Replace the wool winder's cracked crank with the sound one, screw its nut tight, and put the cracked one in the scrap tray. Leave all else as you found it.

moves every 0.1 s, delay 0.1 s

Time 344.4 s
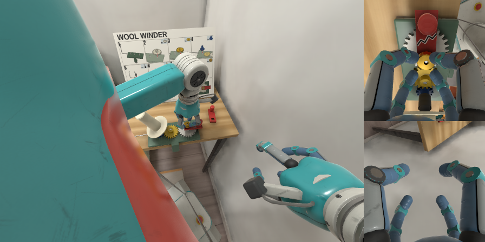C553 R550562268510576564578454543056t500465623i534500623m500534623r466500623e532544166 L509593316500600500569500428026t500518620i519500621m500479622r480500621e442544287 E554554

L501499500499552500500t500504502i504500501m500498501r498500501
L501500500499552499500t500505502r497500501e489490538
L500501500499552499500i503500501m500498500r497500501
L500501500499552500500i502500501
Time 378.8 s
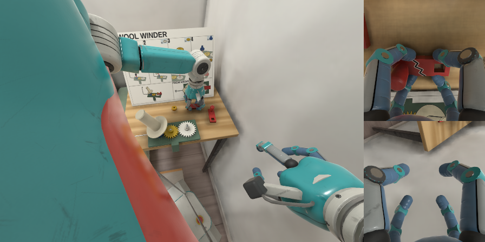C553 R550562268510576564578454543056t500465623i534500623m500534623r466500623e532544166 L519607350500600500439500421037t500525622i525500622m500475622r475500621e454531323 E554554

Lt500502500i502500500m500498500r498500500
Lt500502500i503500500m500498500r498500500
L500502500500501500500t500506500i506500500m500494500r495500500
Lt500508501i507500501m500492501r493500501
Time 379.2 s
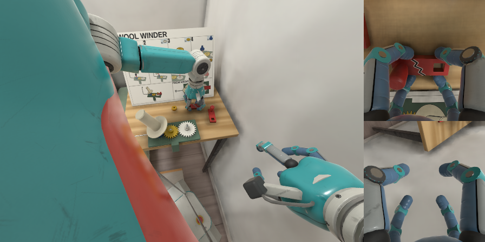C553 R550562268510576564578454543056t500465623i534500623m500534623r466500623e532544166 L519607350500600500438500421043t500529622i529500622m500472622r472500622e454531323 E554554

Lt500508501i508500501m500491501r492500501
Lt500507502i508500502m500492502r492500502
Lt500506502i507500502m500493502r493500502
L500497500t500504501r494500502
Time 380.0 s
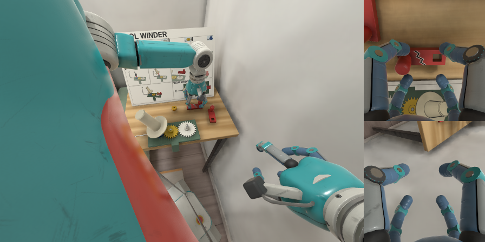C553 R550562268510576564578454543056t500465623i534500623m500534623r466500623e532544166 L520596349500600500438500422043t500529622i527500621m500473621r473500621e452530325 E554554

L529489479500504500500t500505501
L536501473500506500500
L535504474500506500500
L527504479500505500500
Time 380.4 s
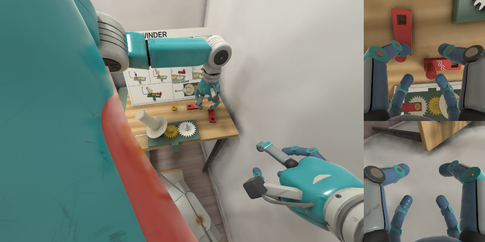C553 R550562268510576564578454543056t500465623i534500623m500534623r466500623e532544166 L533594339500600500432501427055t500534623i534500623m500466623r466500623e462531323 E554554

L518503485500503500500
L510502492
hold
hold
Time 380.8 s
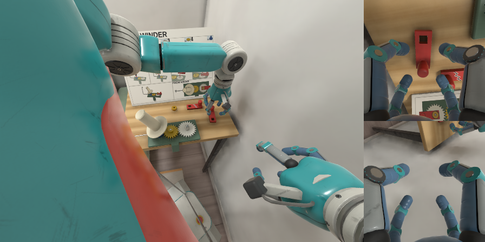C553 R550562268510576564578454543056t500465623i534500623m500534623r466500623e532544166 L539594335500600501430501429056t500534623i535500623m500465623r466500623e467531321 E554554

hold
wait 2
L499501499e498498504
hold
hold
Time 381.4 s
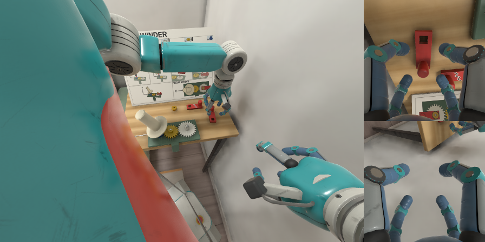C553 R550562268510576564578454543056t500465623i534500623m500534623r466500623e532544166 L539594335500600501430501429056t500534623i535500623m500465623r466500623e467530322 E554554

hold
L501509501500501500500
L501517501
L501521501500501500500
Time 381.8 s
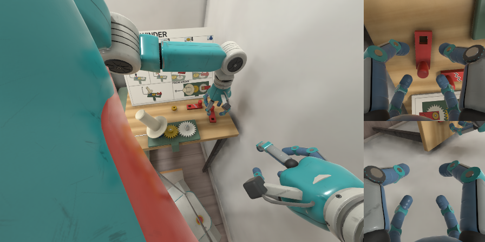C553 R550562268510576564578454543056t500465623i534500623m500534623r466500623e532544166 L539597335500600500429500429056t500534623i535500623m500465623r466500623e468530321 E554554

L502521501
L501519500
L500514500500500500500
L499508500
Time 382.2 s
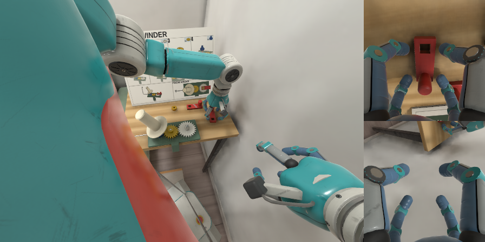C553 R550562268510576564578454543056t500465623i534500623m500534623r466500623e532544166 L539605336500600500429500430056t500534623i535500623m500465623r466500623e471531319 E554554

hold
hold
L500501499
hold
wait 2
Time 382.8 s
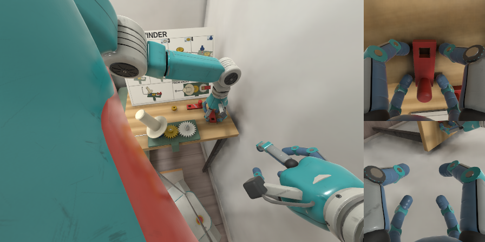C553 R550562268510576564578454543056t500465623i534500623m500534623r466500623e532544166 L539606335500600500429500430056t500534623i535500623m500465623r466500623e471531319 E554554

L501501500
hold
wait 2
Lt500492500i492500500m500508500r508500500
Lt500489500i488500500m500512500r512500500
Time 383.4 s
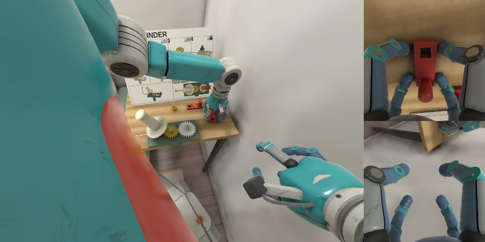C553 R550562268510576564578454543056t500465623i534500623m500534623r466500623e532544166 L540606335500600500429500430053t500533623i534500623m500466623r467500623e472531319 E554554

Lt500488500m500512500r512500500
Lt500497499i495500498m500506498r506500498
Lt500483491i474500487m500525487r525500487
Lt500470480i458500469m500541469r541500469
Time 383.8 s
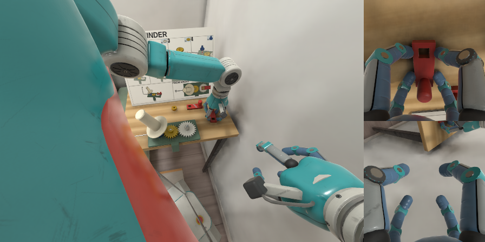C553 R550562268510576564578454543056t500465623i534500623m500534623r466500623e532544166 L540606335500600500429500430038t500525623i526500622m500474623r474500623e472531319 E554554

Lt500465474i454500460m500546460r546500459
Lm500545461r545500461
Lt500467476
hold
L500495499t500468477
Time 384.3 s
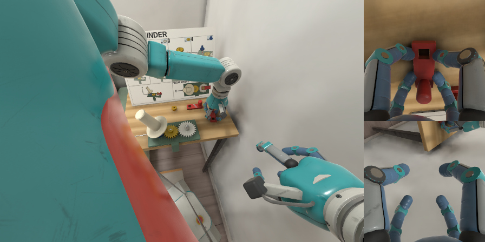C553 R550562268510576564578454543056t500465623i534500623m500534623r466500623e532544166 L540606335500600500429500430035t500523621i525500622m500475622r475500622e472531319 E554554

L500484500
L497474498500505500500
L492470494500513500500
L486475490500522500500
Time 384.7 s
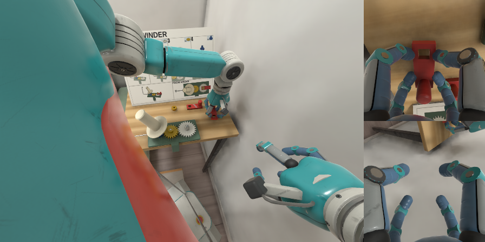C553 R550562268510576564578454543056t500465623i534500623m500534623r466500623e532544166 L539597335500600500425500434035t500523621i525500622m500475622r475500622e467530322 E554554

L481486485499531500500
L478493482500537500500
L476496482500539500500
L476496482500539500500
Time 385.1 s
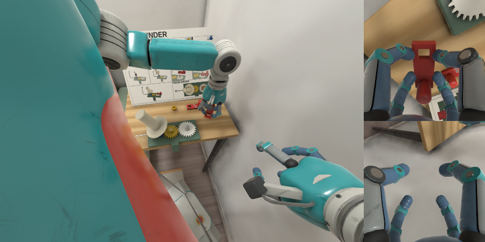C553 R550562268510576564578454543056t500465623i534500623m500534623r466500623e532544166 L530591328500600501403501476035t500523621i525500622m500475622r475500622e456529327 E554554

L476496481499538500500
L477496482499538500500
L477497482500538500500
L481501485500532500500
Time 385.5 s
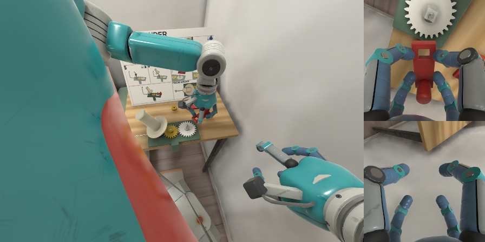C553 R550562268510576564578454543056t500465623i534500623m500534623r466500623e532544166 L520589320501600500406500534035t500523621i525500622m500475622r475500622e447524332 E554554

L487509490500521500500
L493511495500511500500
L498507498
hold
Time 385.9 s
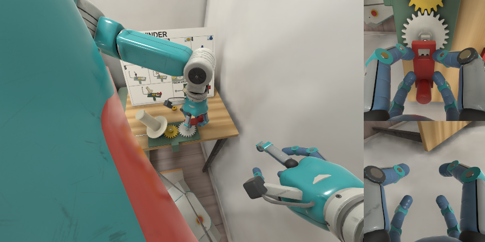C553 R550562268510576564578454543056t500465623i534500623m500534623r466500623e532544166 L515592317501600500419500558035t500523621i525500622m500475622r475500622e445524333 E554554

hold
hold
L498506501499500500500
L497511502498500500500
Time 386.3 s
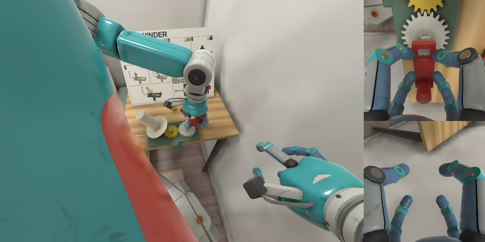C553 R550562268510576564578454543056t500465623i534500623m500534623r466500623e532544166 L515593317501600500419501558035t500523621i525500622m500475622r475500622e445524332 E554554

L497512501
L499510500
L500509499
L500508499
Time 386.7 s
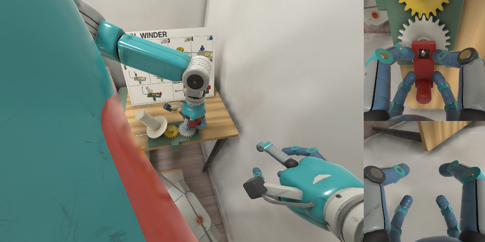C553 R550562268510576564578454543056t500465623i534500623m500534623r466500623e532544166 L514597317500600498419501558035t500523621i525500622m500475622r475500622e445525331 E554554

L500507500
L499506500
L499504500t500468478m500545460
L500502500
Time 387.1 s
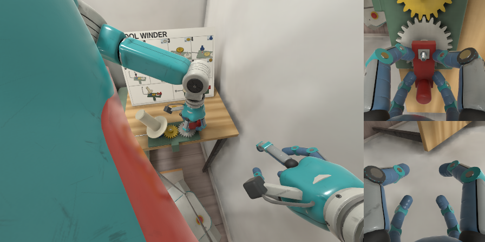C553 R550562268510576564578454543056t500465623i534500623m500534623r466500623e532544166 L514599317500600498419501558035t500523621i525500622m500475622r475500622e445525331 E554554

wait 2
Lt500482491i472499485m500528484r528499485
Lt500500499i499500500m500501500r501500500
Lt500501500i501500500m500499500r499500500
Lt500502500i503500500m500497500r497500500
Lt500503500i503500500m500497500r497500500
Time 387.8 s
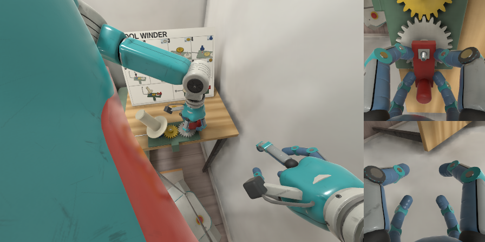C553 R550562268510576564578454543056t500465623i534500623m500534623r466500623e532544166 L514599317500600498419501558040t500526621i528500622m500473623r473500622e445525331 E554554

hold
Li502500500m500498500r498500500
hold
L500495500r499500500
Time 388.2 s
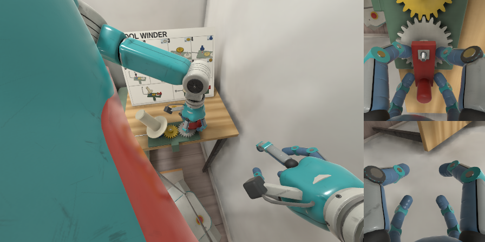C553 R550562268510576564578454543056t500465623i534500623m500534623r466500623e532544166 L514599317500600498419501558045t500528621i530500622m500470622r471500622e445525331 E554554

L500483500t500502501i501500500m500498500r498500500
L498472503500498500500
L496464507500495500500t500503502i501500501r498500501
L490468517500489500500i501500501m500499501r498500501
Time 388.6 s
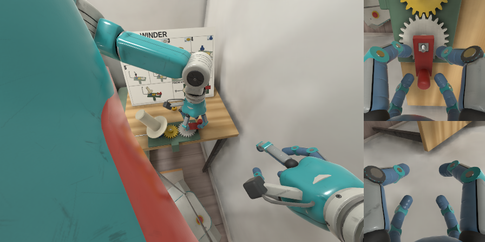C553 R550562268510576564578454543056t500465623i534500623m500534623r466500623e532544166 L514590318501600498417501556048t500530622i531500622m500468622r469500622e443522334 E554554

L481481530500481501500t500502501
L475494539500475501500t500501500i501500500
L475501542501473500500
L476510539501475500500
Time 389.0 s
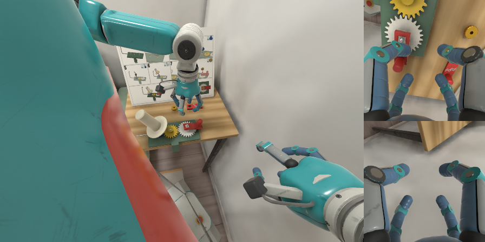C553 R550562268510576564578454543056t500465623i534500623m500534623r466500623e532544166 L505583332500600499404501529051t500532623i532500623m500468623r468500623e432516337 E554554

L479520534501478501500
L483524528501482501500
L488522519500488500500
L493515510500493500500
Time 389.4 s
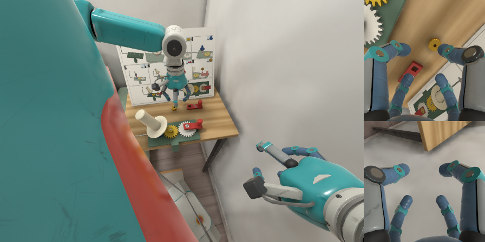C553 R550562268510576564578454543056t500465623i534500623m500534623r466500623e532544166 L497591345500600499400500499051t500532623i533500623m500468623r468500623e428516335 E554554

hold
hold
hold
L498511500t500495500i495500500m500506500r505500500
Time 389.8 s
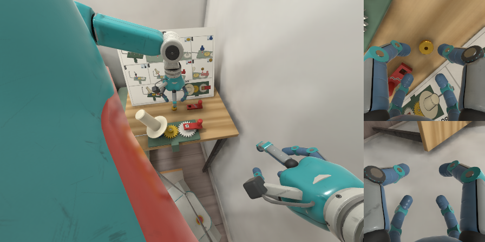C553 R550562268510576564578454543056t500465623i534500623m500534623r466500623e532544166 L496593347500600499400500495051t500532623i533500623m500468623r468500623e428517335 E554554

L497520500501500500500
L497524500t500495500r505500500
L498523500501501499500t500497499i496500499m500505499r505500499
L499519500t500491497i487500496m500514495r514500495
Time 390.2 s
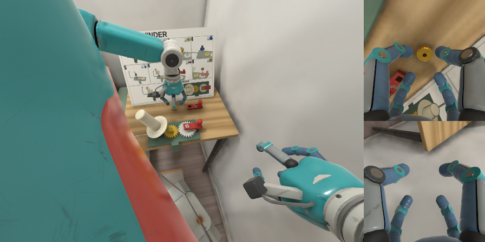C553 R550562268510576564578454543056t500465623i534500623m500534623r466500623e532544166 L495601347500600500400500495041t500527623i528500623m500473623r472500623e430520332 E554554

L499515499500500500500t500499500i499500500m500500499r501500500
L500509500t500502501m500497501r497500501
hold
hold
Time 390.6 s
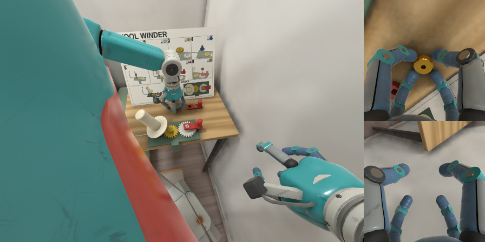C553 R550562268510576564578454543056t500465623i534500623m500534623r466500623e532544166 L495606347500600500400500495036t500525623i525500622m500476622r476500623e431521331 E554554

hold
Lt500496500i497500500m500504500r504500500
Lt500488500i489500500m500512500r512500500
Lt500488500i489500500m500512500
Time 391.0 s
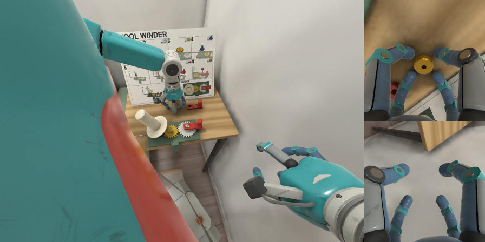C553 R550562268510576564578454543056t500465623i534500623m500534623r466500623e532544166 L495606347500600500400500495032t500523623i524500623m500477623r477500623e431521331 E554554

Lt500496499i495500499m500502499r504500499
Lt500489494i484500492m500518491r517500491
Lt500476483i467500475m500535473r533500475
L500499500t500467473i458500459m500544457r542500459
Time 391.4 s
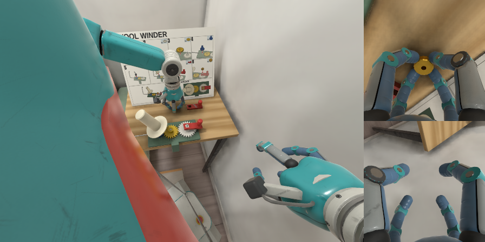C553 R550562268510576564578454543056t500465623i534500623m500534623r466500623e532544166 L495606347500600500400500495020t500517622i518500622m500483622r484500622e431521331 E554554

L500489500t500469475i459500462m500542459r540500462
L500478499t500474481i465500472m500537469r534500472
L502468495500498500500t500476484i467500475m500535472r532500475
L506464489500494500500
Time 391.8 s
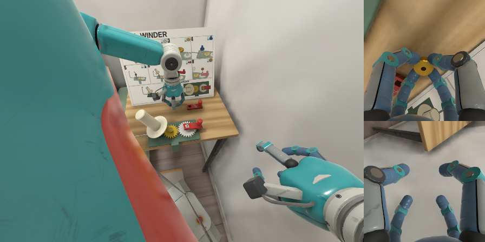C553 R550562268510576564578454543056t500465623i534500623m500534623r466500623e532544166 L495597346500600501400500494019t500516621i517500621m500483622r484500621e428518333 E554554

L512473476500486500500
L518487462500478500500t500473480i463500469m500539466r536500469
L521494456500475500500t500473481i463500470m500538467r536500470
L521495456500475500500t500476484i466500475m500535472r533500475
